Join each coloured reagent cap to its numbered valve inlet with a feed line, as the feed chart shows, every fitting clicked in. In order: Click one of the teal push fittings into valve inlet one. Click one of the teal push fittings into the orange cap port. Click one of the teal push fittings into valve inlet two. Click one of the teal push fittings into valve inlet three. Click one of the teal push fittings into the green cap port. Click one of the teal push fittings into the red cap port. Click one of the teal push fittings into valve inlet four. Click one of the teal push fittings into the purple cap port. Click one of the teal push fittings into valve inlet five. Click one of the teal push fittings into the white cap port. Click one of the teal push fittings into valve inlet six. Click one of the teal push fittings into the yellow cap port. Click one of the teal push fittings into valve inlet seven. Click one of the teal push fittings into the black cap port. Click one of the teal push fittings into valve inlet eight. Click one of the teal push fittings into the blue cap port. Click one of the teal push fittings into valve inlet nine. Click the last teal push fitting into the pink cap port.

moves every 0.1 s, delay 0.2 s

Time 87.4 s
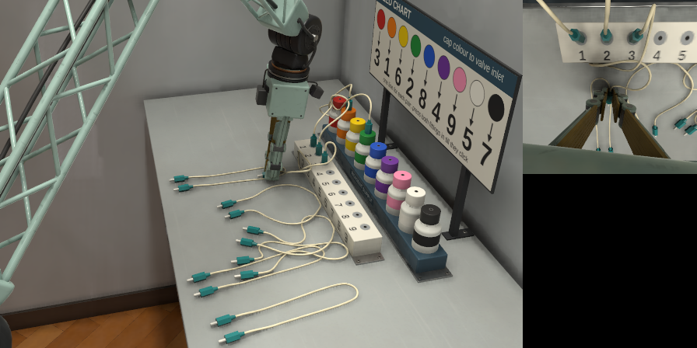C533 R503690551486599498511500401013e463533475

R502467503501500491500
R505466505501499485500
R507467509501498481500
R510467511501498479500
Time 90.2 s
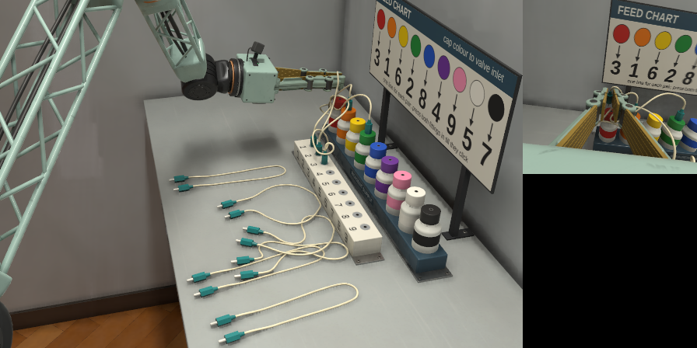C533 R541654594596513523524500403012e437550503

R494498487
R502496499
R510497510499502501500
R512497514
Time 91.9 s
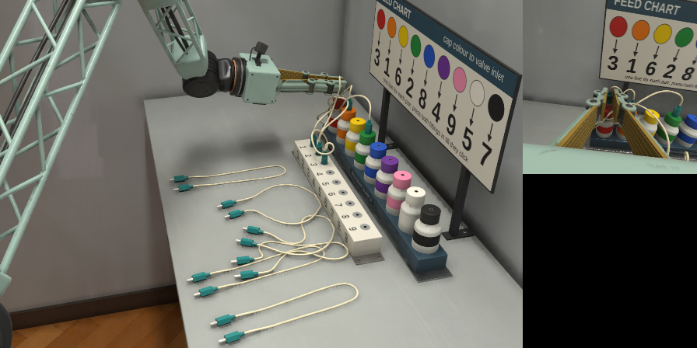C533 R542655592595520523524500403012e438547500

R500507500
R500506500
hold
hold
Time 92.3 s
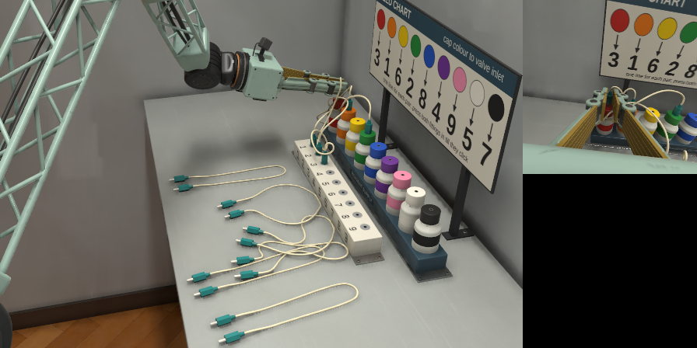C533 R542656592594526522523500403012e438546499

R499501500500500501500
hold
hold
R499505500
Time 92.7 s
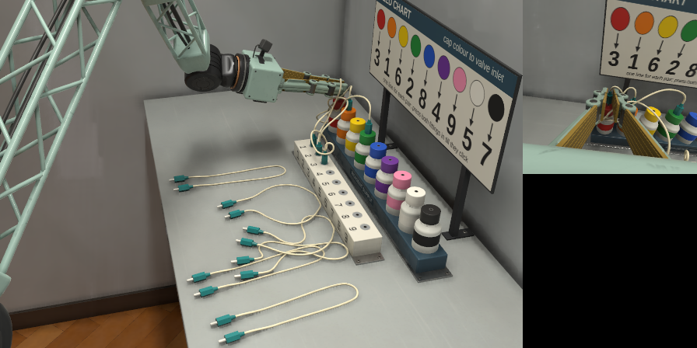C533 R543657592594525523524500403012e438546499

R499508500
R499511500
R499512500
hold
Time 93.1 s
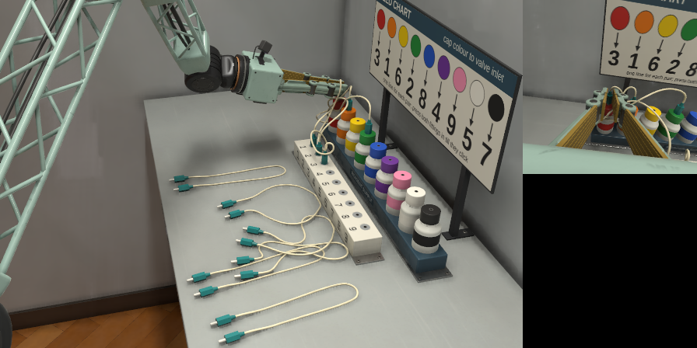C533 R543658592594525523524500403012e439547500

hold
R500506500
R499500500
R499498500
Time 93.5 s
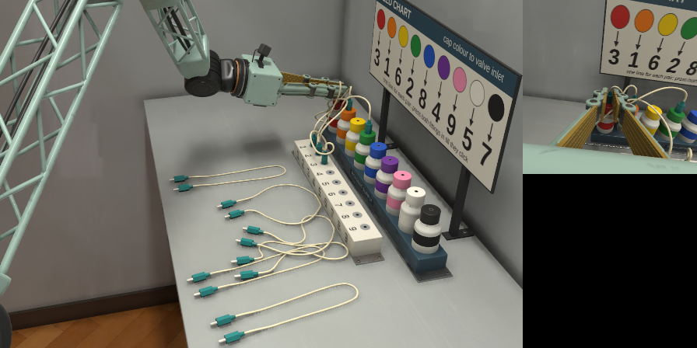C533 R543659592594524523524500403013e439548501

hold
hold
R499499500
R499500500
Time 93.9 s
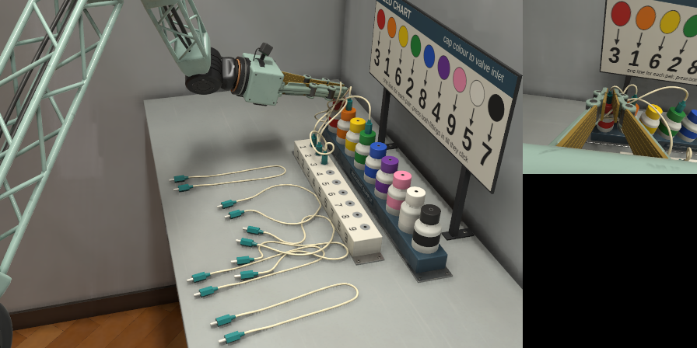C533 R543659592594526523524500403012e439547500

hold
hold
R499500500500500500513
hold
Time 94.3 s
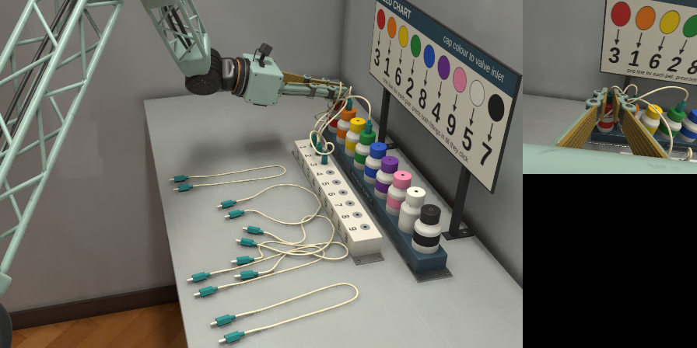C533 R543659592594525523524500403012e439548500

hold
hold
R497496499500500501500
R492491497499500503500
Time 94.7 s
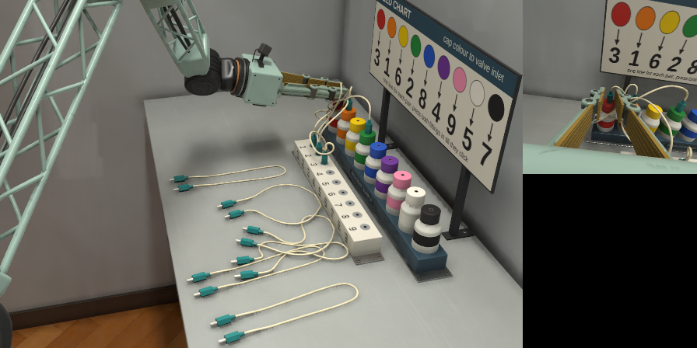C533 R542659592594525523524500403026e439548500

R487484495498500508500
R484481493497501514500
R479479489496502519500
R471481486495502521500
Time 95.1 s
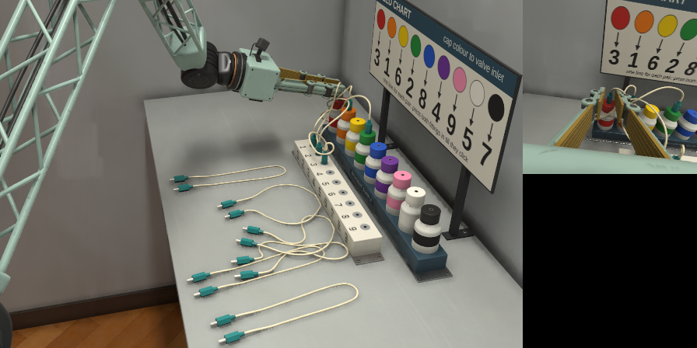C533 R539656592593530523524500403026e437543497

R462485482495501521500
R455491479495501522500
R451497477495501522500
R448501475495502522500
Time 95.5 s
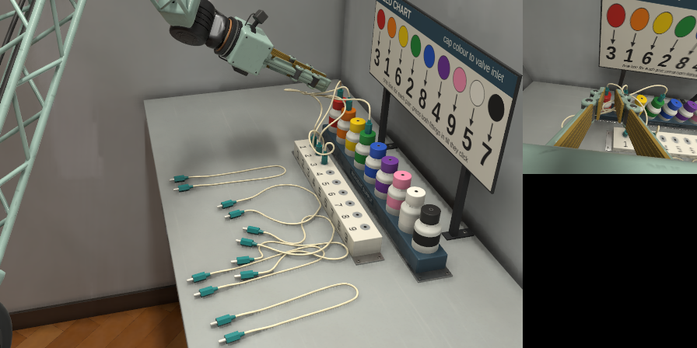C533 R528649586582553519523500403026e431527484

R447505475495502521500
R447508474495502521500
R447511473495502521500
R447513473495502521500
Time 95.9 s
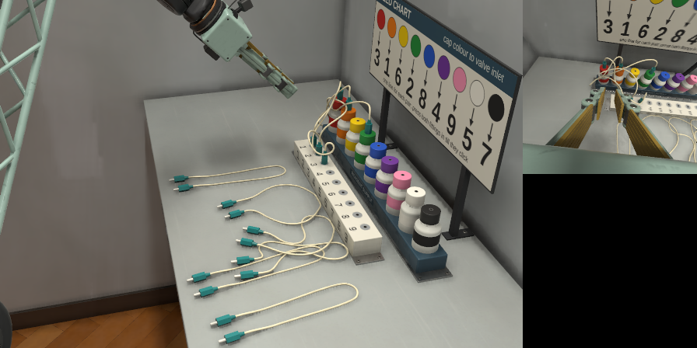C533 R508648576565574515522501402026e425515472

R447515474494502521500
R448517474494501521500
R449520474495501522500
R450521474495502522500
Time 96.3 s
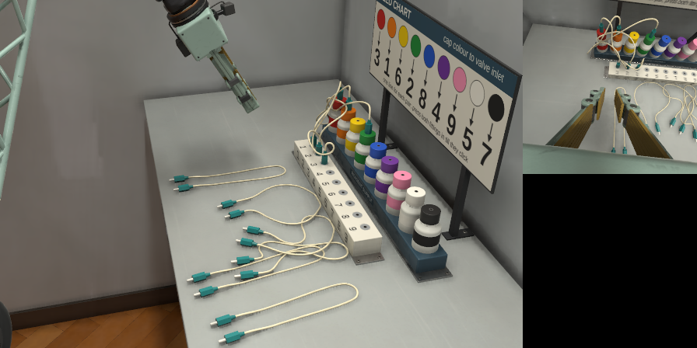C533 R486653565545589510520501402026e422509464

R453524476495502523500
R457526478494501524500
R464527480495501524500
R471527485495501523500
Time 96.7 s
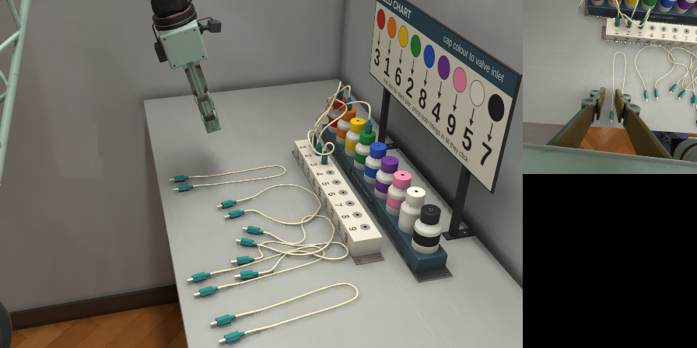C533 R465661555520598505518501402026e422507461

R479525489496501519500
R487523493497501514500
R493517495
R498510498499500504500
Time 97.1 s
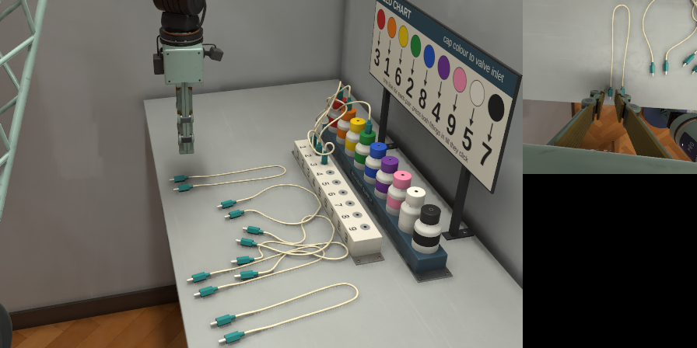C533 R453671549494600499517500401026e428510464

hold
hold
hold
hold
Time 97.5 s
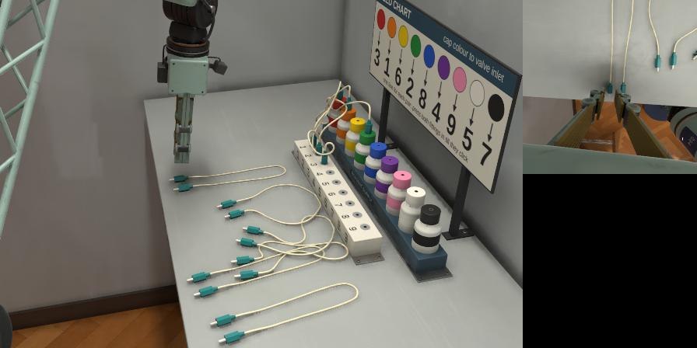C533 R451675548487599498517500401026e431513467

R500506500500498500500
R500513500500496500500
R500522500500494500500
R500526500500494500500
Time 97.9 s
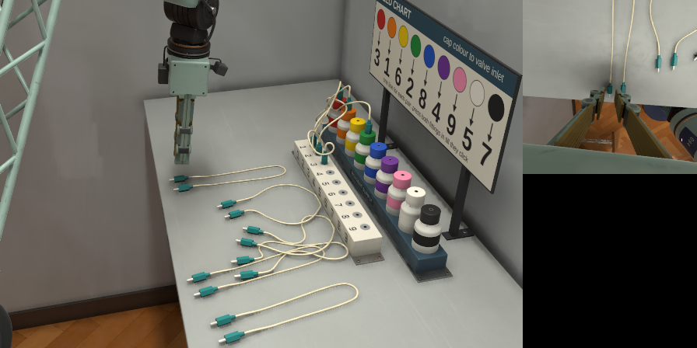C533 R451677548487599497519500402026e431513468

R500524500
R500520500
R500514500
R500511500
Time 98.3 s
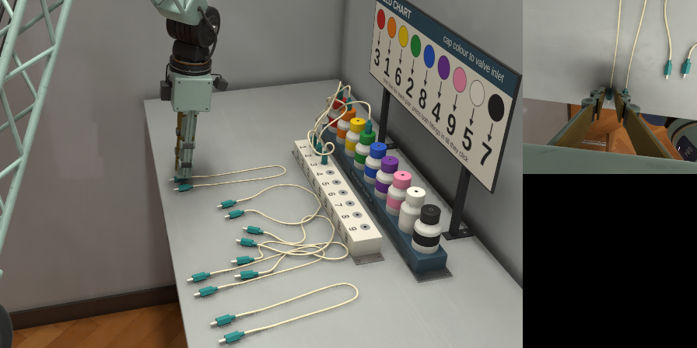C533 R451687548487599496525499403026e433518473

R500507500
hold
hold
R500501500500499500490
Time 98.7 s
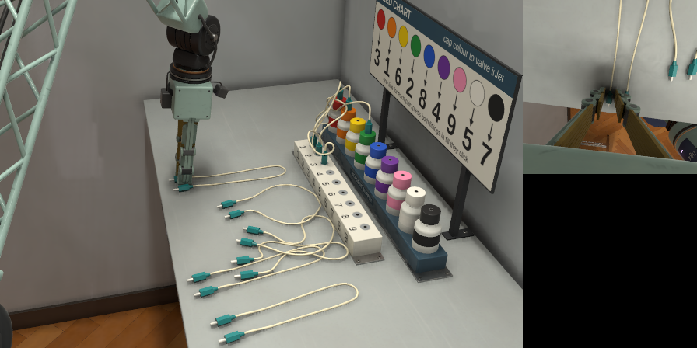C533 R451690548487599496525500403026e434520475

R500501500500499501490
R500501500500500501490
hold
R500501500500500500484
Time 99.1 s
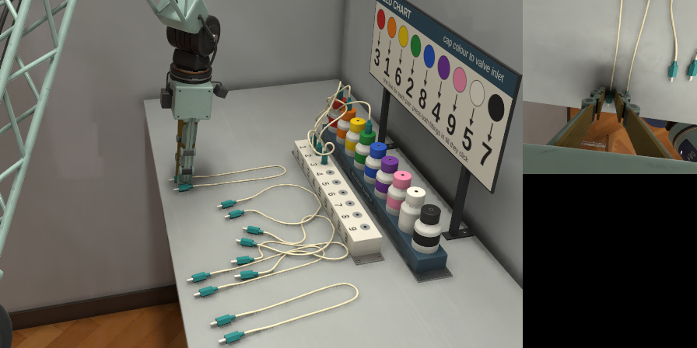C533 R451690548486599496525500403021e434520475

hold
hold
hold
hold
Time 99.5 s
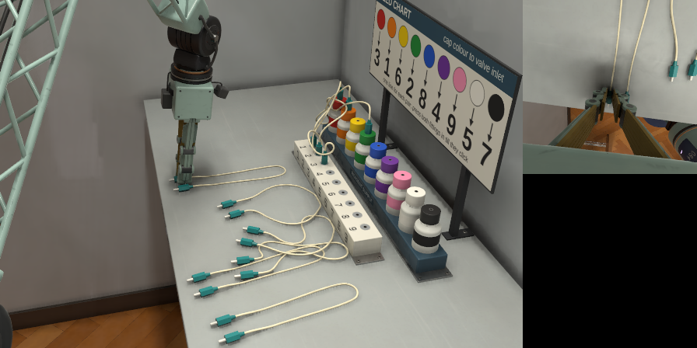C533 R451690548486599496525500403014e434520475

hold
R500490500500500498500
R502481500501500496500
R506475498502500491500
R511477498503500485500
R516478498504500481500
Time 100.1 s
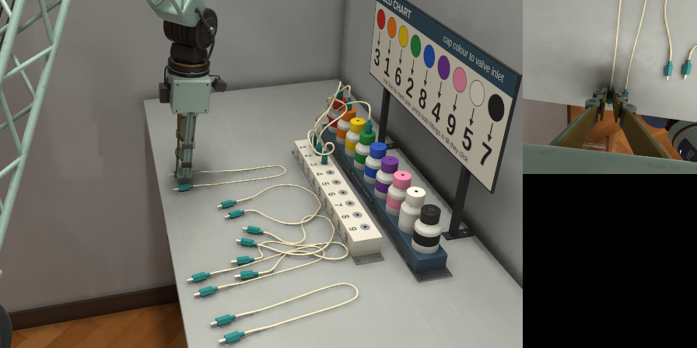C533 R452685548490599498525500403014e433518473

R521478498505500479500
R526480497505500479500
R530481496504500478500
R533482496504501479500
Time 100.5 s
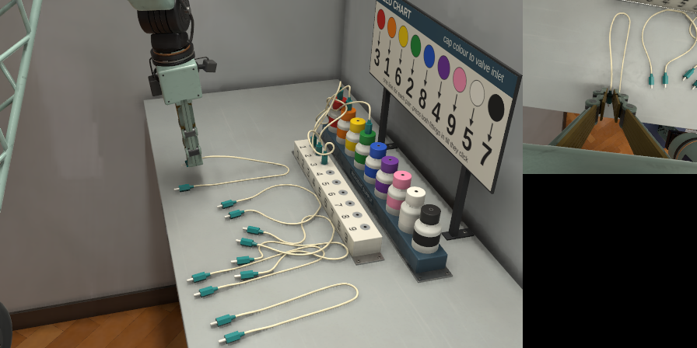C533 R459677547513599504525501403014e425510465

R535484495504501479500
R537485495504500480500
R537486495504500480500
R538487495504501480500
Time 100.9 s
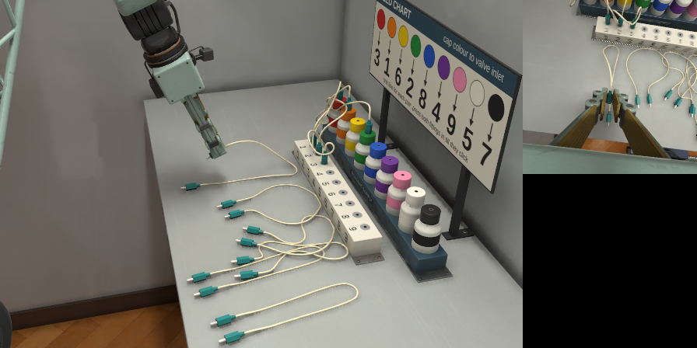C533 R472670545538592510525500403014e420505459

R539490495504501480500
R541491495504500480500
R543492495505500479500
R544493494505501478500
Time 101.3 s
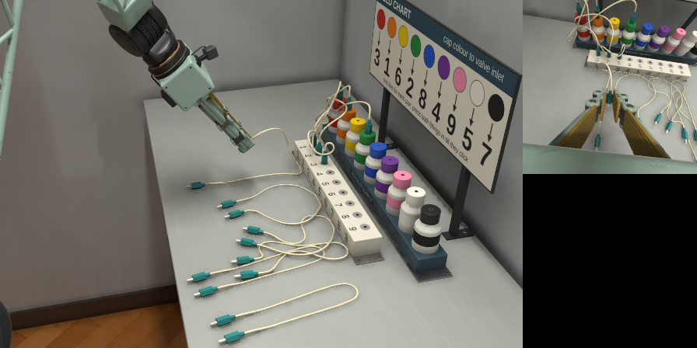C533 R488665543559579515525500403014e419505459

R545495495505501478500
R544497495505501477500
R542500495505500477500
R538503496506500477500
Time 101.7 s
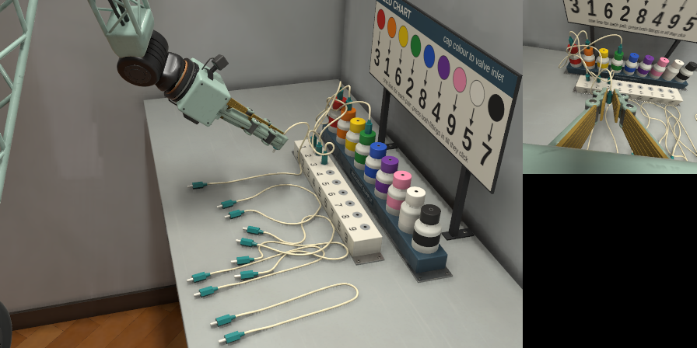C533 R506663540578560519524500403014e423509465

R536506496505500478500
R532508496505501478500
R529513496505501478500
R524517497505500481500
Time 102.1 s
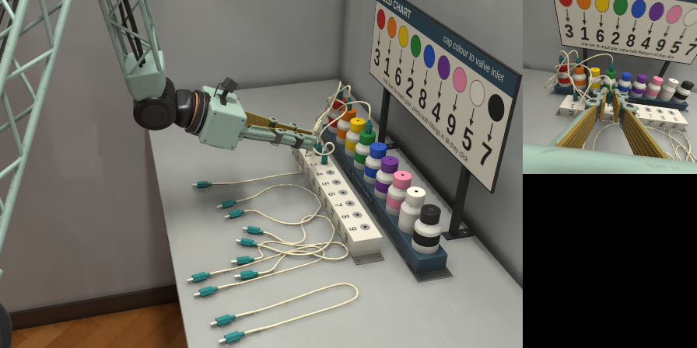C533 R522664539591535523525500403014e431521478

R518521498503500487500
R511520499
R505513500
hold
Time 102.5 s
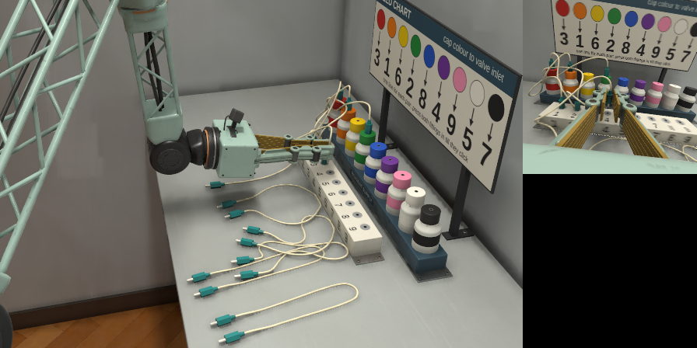C533 R531670537596515524524500403014e440540494

hold
hold
hold
R501506500
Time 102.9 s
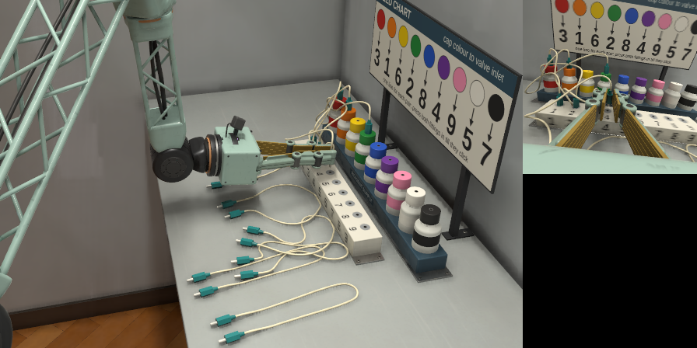C533 R531673538596514524524500403014e442545497

R501511500
R501513500
R500510500
R500509500
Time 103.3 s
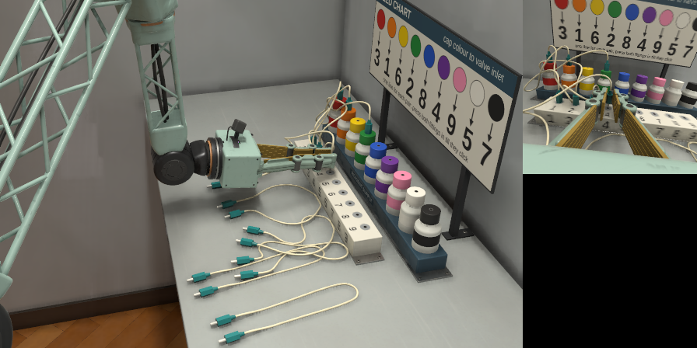C533 R532676538596514524524500403014e443547498

R500510500
R500512500
R500512500
R500511500
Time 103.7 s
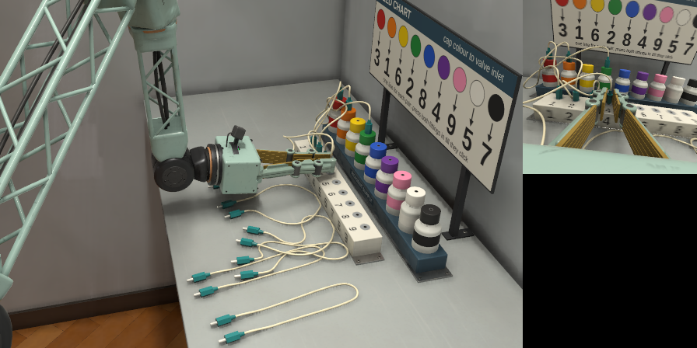C533 R531678537596513524524500403014e444550501

hold
R500503500
R500499500
hold
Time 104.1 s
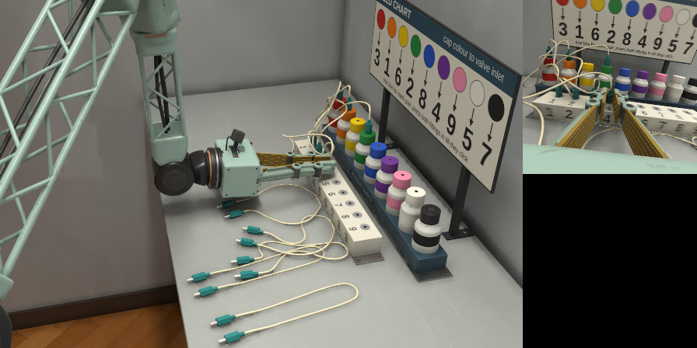C533 R531679538596512524524500403014e444553502

R500499500
R500500500
R500501500
hold
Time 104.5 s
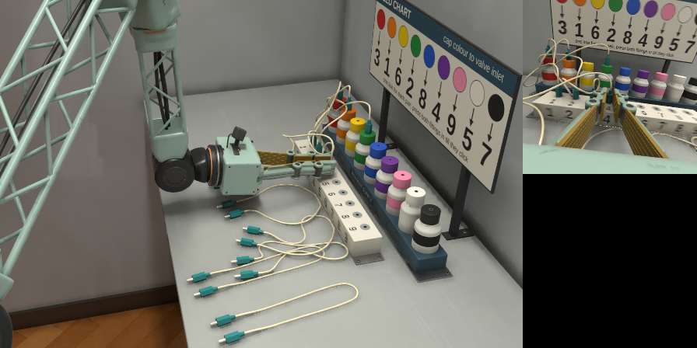C533 R532679538596514524524500403014e444551501

hold
R500501500500500501512
hold
hold
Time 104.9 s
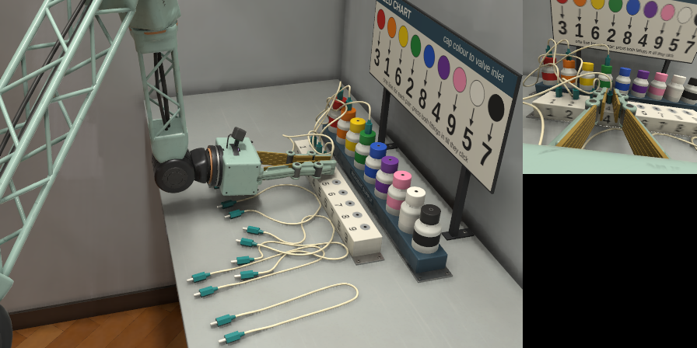C533 R532679538596514524524500403014e444551501

hold
R497497499500500501500
R492493498499500503500
R488487497498501507500
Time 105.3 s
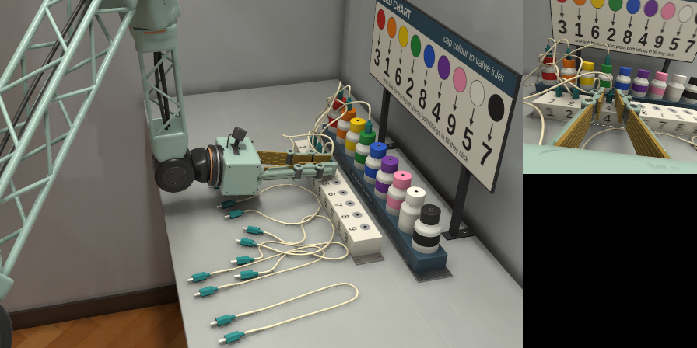C533 R532679538596514524524500403027e444551501

R488482498497501512500
R487479499496501516500
R483479499495501519500
R478481500495501521500
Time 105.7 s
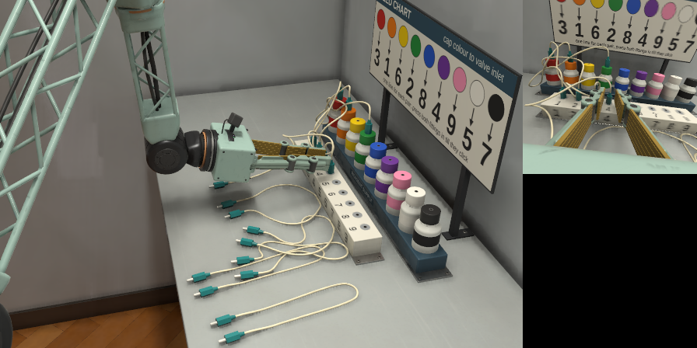C533 R527674537594525522523500403027e439540494

R473482500496501522500
R470485500496501522500
R467487501496501521500
R466489501496501521500
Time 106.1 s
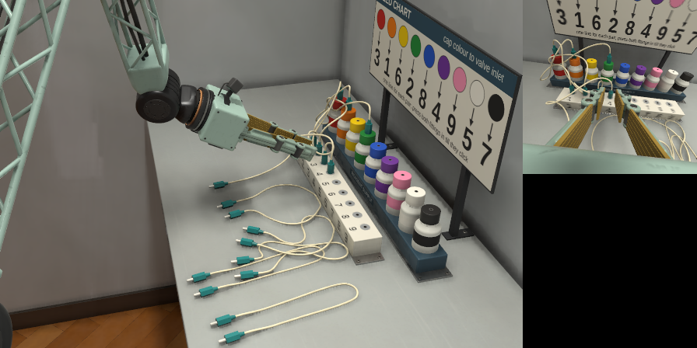C533 R518666536585550519522500402027e431519475

R465492502496501520500
R466494501496501520500
R466497502496501519500
R467498501497501518500
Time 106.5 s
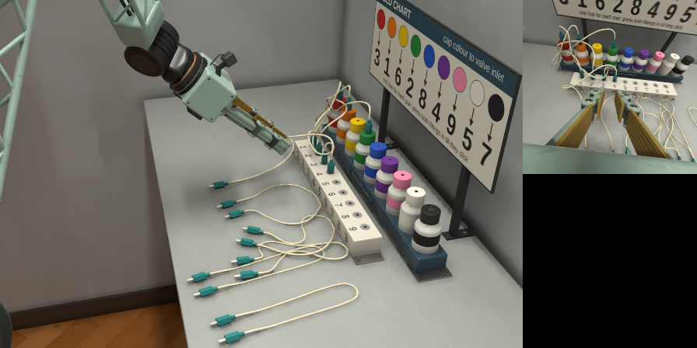C533 R503662537569571514520500402027e424507461

R467501501497501518500
R468502501497501519500
R467504501496501520500
R466506501496501520500
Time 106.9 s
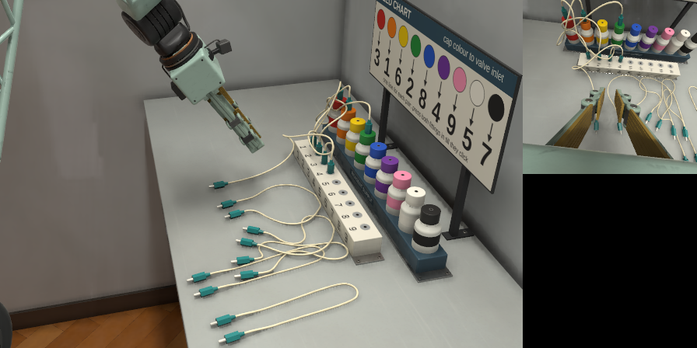C533 R489661537551585510519500402027e422502453

R466509500496501520500
R468510500496501521500
R470513500496501522500
R473515500496501522500
